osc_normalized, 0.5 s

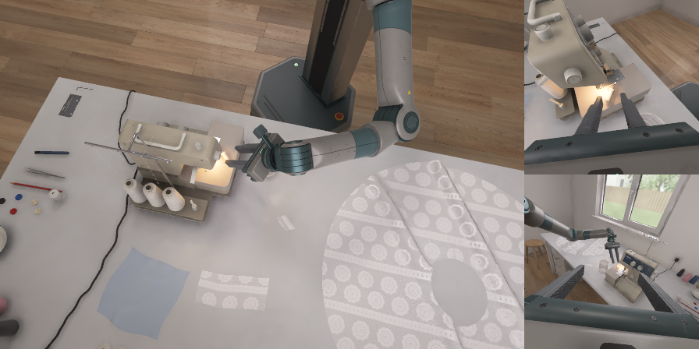R 509 -84 411, 12 93 -34, 99 -11 5, 128. L 624 385 137, 32 -62 -72, -89 -46 0, 42. Camera 795 777 1023, -22 -31 -92, -84 53 2

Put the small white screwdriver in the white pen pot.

[0.000, 0.000, 0.000, 0.000, 0.000, 0.000, -1.00, 0.084, -0.135, -0.072, 0.011, 0.007, -0.014, 0.34]
